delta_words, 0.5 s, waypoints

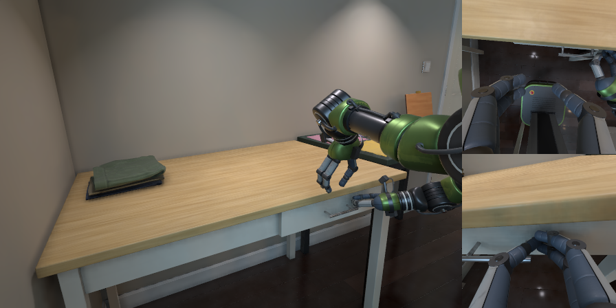R 435 430 859, -48 35 80, 87 5 50, 0, tips 0 -6 144, 12 2 143, -12 2 146. L 283 287 689, -9 97 23, 92 0 38, 41, tips 0 30 146, 12 -29 147, -12 -29 147. Base. Camera 1184, -1 26 97, 100 5 0

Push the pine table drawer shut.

R left 5 up 2 away 9 tipaway 0t500500499i500504502m500500500 L right 0 close 1t500500500i500499500m500500500 B500500500
